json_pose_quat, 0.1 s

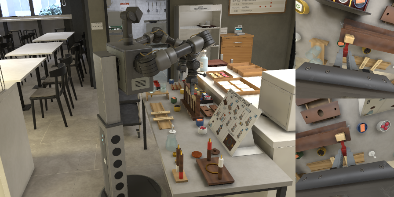R 489 -57 212, -1 0 -100, -31 -95 0, 13. L 599 276 213, -12 4 -99, -31 -95 0, 13. Base. Camera -559 -1594 855, 39 85 -35, 90 -42 -3
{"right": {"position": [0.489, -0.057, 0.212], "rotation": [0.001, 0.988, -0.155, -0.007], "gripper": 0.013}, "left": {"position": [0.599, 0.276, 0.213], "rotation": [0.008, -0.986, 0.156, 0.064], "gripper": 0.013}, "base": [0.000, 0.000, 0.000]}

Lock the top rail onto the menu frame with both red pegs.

{"right": {"position": [0.506, -0.063, 0.212], "rotation": [0.002, 0.987, -0.159, 0.000], "gripper": 0.000}, "left": {"position": [0.616, 0.270, 0.213], "rotation": [0.009, -0.986, 0.155, 0.059], "gripper": 0.000}}
